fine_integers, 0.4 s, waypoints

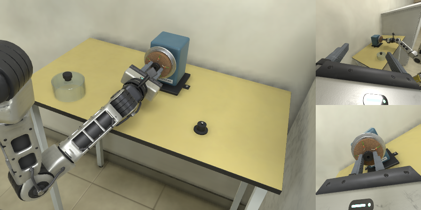R 443 -472 965, 95 -32 0, -30 -89 -35, 28. L 347 189 1220, 40 -91 -7, -84 -33 -43, 110. Camera -350 -518 1436, 79 3 -61, 9 -99 7
44293,-47198,96490,-20761,7337,-22083,2810,34684,18937,122043,13894,-14457,17532,11000

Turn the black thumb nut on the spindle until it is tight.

44205,-47202,96510,-20726,7334,-22110,3810,34696,18903,122047,13987,-14414,17592,11000
